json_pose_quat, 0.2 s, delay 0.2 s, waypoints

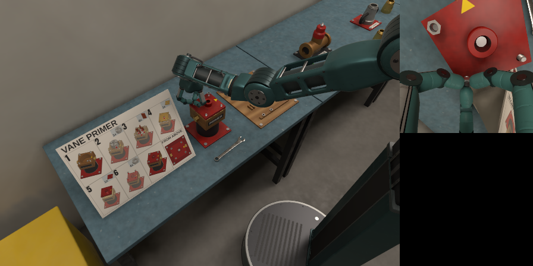R 604 -150 153, 0 0 -100, -7 100 0, 9, tips 0 -12 136, 12 7 136, -11 6 136. Base. Camera 288 567 950, 23 -57 -78, -93 -35 -2
{"arm": {"position": [0.604, -0.150, 0.153], "rotation": [0.000, 0.036, -0.999, 0.002], "gripper": 0.009, "thumb": [0.000, -0.012, 0.136], "index": [0.012, 0.007, 0.136], "middle": [-0.011, 0.006, 0.136]}, "base": [0.000, 0.000, 0.000]}

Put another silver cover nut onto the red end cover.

{"arm": {"position": [0.604, -0.150, 0.151], "rotation": [0.002, 0.036, -0.999, 0.001], "gripper": 0.024, "thumb": [0.000, -0.021, 0.136], "index": [0.018, 0.010, 0.136], "middle": [-0.017, 0.010, 0.136]}}
